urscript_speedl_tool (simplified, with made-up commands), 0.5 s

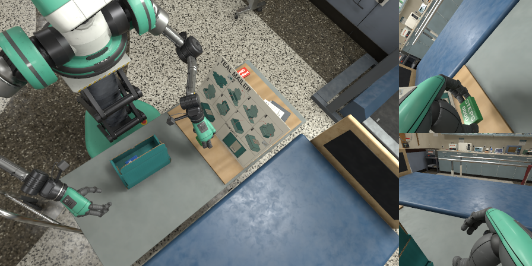R -233 967 124, 54 81 25, 58 -13 -81, 49, tips 15 15 124, 24 79 126, 7 79 126, -10 40 66, -21 40 59. L 135 1047 393, 14 99 9, -54 0 84, 44, tips 15 -15 125, 23 -74 126, 7 -74 125, -10 -42 57, -22 -41 52. Base. Camera 1141, 11 92 37, 99 -12 0

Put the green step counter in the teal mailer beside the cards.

right: speedl(in_tool([0.000, 0.000, 0.000, 0.00, 0.00, 0.00]), a=5)
right: rq_move(124)
right: set_thumb([0.000, 0.000, 0.000])
right: set_index([0.000, 0.000, 0.000])
right: set_middle([0.000, 0.000, 0.000])
right: set_ring([0.000, 0.000, 0.000])
right: set_little([0.000, 0.000, 0.000])
left: speedl(in_tool([0.123, 0.200, -0.058, 0.18, -0.03, 0.89]), a=5)
left: rq_move(178)
left: set_thumb([0.000, 0.000, 0.000])
left: set_index([0.000, 0.000, 0.000])
left: set_middle([0.000, 0.000, 0.000])
left: set_ring([0.000, 0.000, 0.000])
left: set_little([0.000, 0.000, 0.000])
set_base([0.000, 0.000, 0.000])
